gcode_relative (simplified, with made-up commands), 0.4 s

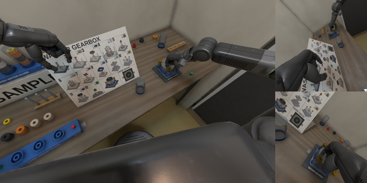R 449 -295 93, 0 0 -100, 90 43 1, 9, tips 15 31 124, 16 64 126, 6 45 62, -10 43 56, -22 41 51. L 379 188 303, 0 0 -100, -59 81 0, 21, tips 15 -21 125, 15 -72 126, 6 -43 74, -10 -40 66, -21 -39 60. Base. Head -12 59. Camera 71 -14 566, 48 -11 -87, -21 -98 1

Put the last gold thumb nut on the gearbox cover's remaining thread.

T1 G91 G1 X0.0 Y0.0 Z0.0 A0.0 B0.0 C0.0 S11.0
T1 M100 (thumb) -2.3 -11.7 3.0
T1 M100 (index) -1.2 13.9 3.2
